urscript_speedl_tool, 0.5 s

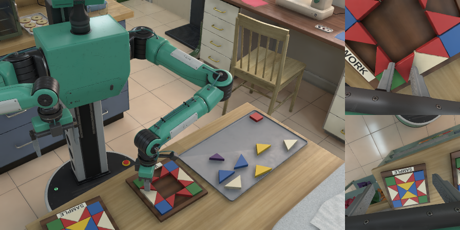R -335 811 855, 0 100 0, 86 0 50, 110. L -52 1038 904, 0 100 0, -13 0 -99, 30. Base. Camera 1853, 2 62 79, 100 -4 0

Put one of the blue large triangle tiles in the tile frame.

speedl(in_tool([0.000, 0.000, 0.000, 0.00, 0.00, 0.00]), a=5) # right
rq_move(0) # right
speedl(in_tool([0.000, -0.001, 0.002, 0.00, 0.00, 0.00]), a=5) # left
rq_move(151) # left
set_base([0.000, 0.000, 0.000])
